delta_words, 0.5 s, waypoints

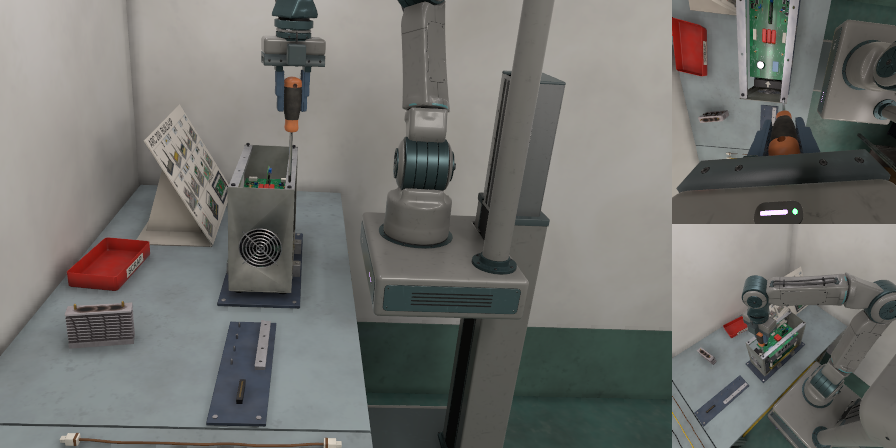R -70 227 1141, 0 100 0, 97 0 23, 32. Base. Camera 639, 2 38 93, 100 -6 0

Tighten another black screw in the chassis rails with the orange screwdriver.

R left 1 down 1 near 1 ccw 52 close 10 B500500500
